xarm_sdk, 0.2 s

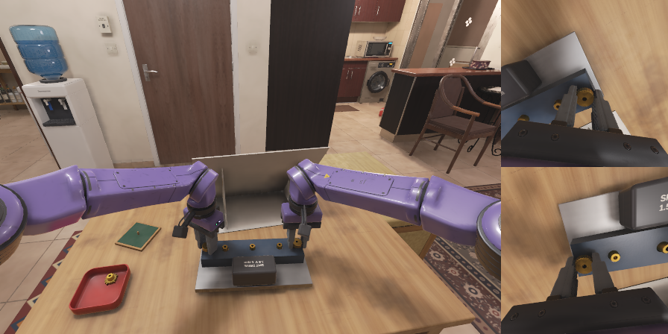R 570 -127 69, 0 0 -100, -4 100 0, 26. L 557 120 70, -1 0 -100, 54 84 -1, 26. Base. Camera 126 0 568, 86 0 -50, 0 -100 0
right.set_servo_cartesian([569.8, -126.7, 69.4, 179.9, -0.2, -177.4])
right.set_gripper_position(238)
left.set_servo_cartesian([556.5, 120.5, 69.6, -179.6, -0.5, 147.1])
left.set_gripper_position(240)
base.move(0.0, 0.0, 0.0)

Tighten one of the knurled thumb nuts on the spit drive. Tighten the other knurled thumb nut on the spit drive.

right.set_servo_cartesian([570.0, -127.0, 69.9, 179.9, -0.1, -188.9])
right.set_gripper_position(2)
left.set_servo_cartesian([555.7, 120.5, 70.0, -179.7, -0.4, 135.6])
left.set_gripper_position(2)
base.move(-0.1, 0.0, 0.0)
